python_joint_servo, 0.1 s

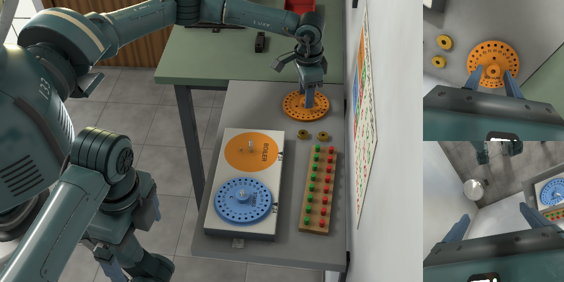R joints 101 34 -79 119 -73 100 -92, 344 -92 247, 0 0 -100, 0 100 0, 110. L joints 66 69 -73 66 -96 81 -155, 466 549 35, 0 1 -100, -47 88 1, 46. Torso joints 415. Base. Camera 653 -404 885, -31 62 -72, 93 36 -9
right.servo_j([1.771, 0.591, -1.385, 2.079, -1.278, 1.745, -1.613])
right.gripper.move(0.110)
left.servo_j([1.147, 1.198, -1.277, 1.157, -1.676, 1.415, -2.703])
left.gripper.move(0.046)
torso.move(0.415)
base.move(0.000, 0.000, 0.000)

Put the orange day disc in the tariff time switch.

left.servo_j([1.130, 1.189, -1.280, 1.146, -1.675, 1.394, -2.705])
